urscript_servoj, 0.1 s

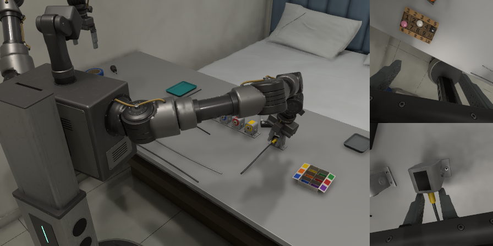R joints 103 55 -122 65 -66 29 117, 560 -530 44, 7 25 -97, -24 -94 -26, 28. L joints -30 147 48 99 -83 46 139, 474 338 355, 0 0 -100, 0 -100 0, 110. Torso joints 653. Base. Camera -586 -794 861, 73 43 -54, 49 -87 -3
servoj([1.7958, 0.9590, -2.1363, 1.1284, -1.1523, 0.5147, 2.0432]) # right
rq_move(191) # right
servoj([-0.5177, 2.5586, 0.8399, 1.7216, -1.4501, 0.8055, 2.4330]) # left
rq_move(0) # left
set_torso([0.653])
set_base([0.000, 0.000, 0.0000])

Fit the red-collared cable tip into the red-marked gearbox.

servoj([1.8062, 0.9635, -2.1372, 1.1334, -1.1613, 0.5143, 2.0408]) # right
servoj([-0.5171, 2.5580, 0.8403, 1.7227, -1.4502, 0.8053, 2.4337]) # left
set_base([0.000, 0.000, -0.0003])
